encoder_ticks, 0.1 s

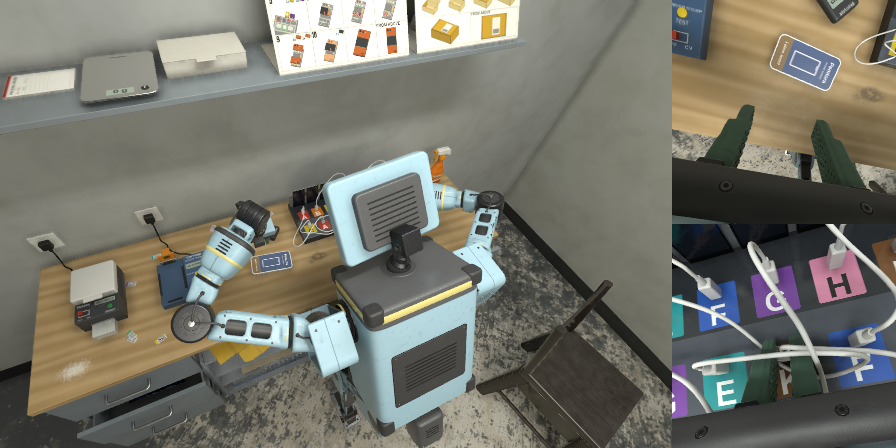R joints 120 58 -109 104 51 -50 65, 620 -326 861, 62 0 -78, -1 -100 -1, 13. L joints 151 69 -92 120 103 -100 52, 430 334 1104, 25 0 -97, 0 -100 0, 55. Torso joints 387. Base. Camera -237 408 2036, 54 -30 -78, -41 -91 6
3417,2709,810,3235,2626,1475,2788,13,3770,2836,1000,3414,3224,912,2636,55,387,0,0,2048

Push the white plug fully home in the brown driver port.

3400,2702,808,3222,2616,1488,2793,0,3768,2833,999,3410,3222,913,2635,55,386,0,0,2048
